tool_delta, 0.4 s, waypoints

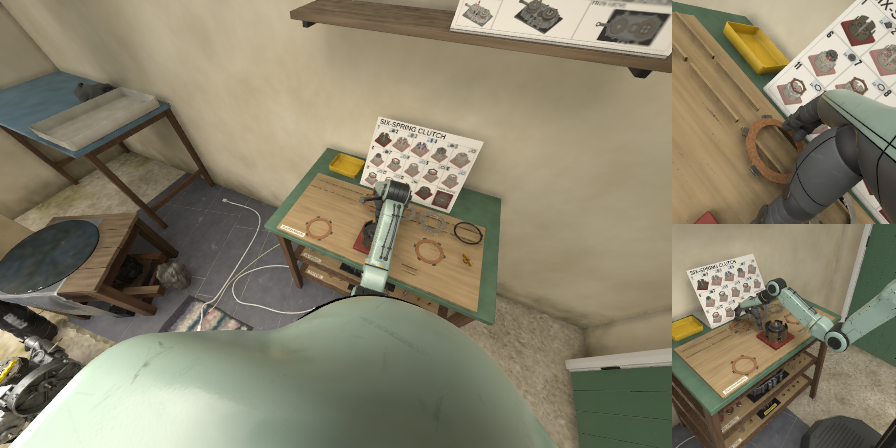R 179 717 615, 1 100 7, 10 -7 99, 115, tips 20 -12 148, 31 125 149, 8 121 150, -14 49 79. Base. Camera 767, 0 81 59, 100 0 0

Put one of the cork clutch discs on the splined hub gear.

R501504498501500502500t500499500i500500500m500505500r500500500
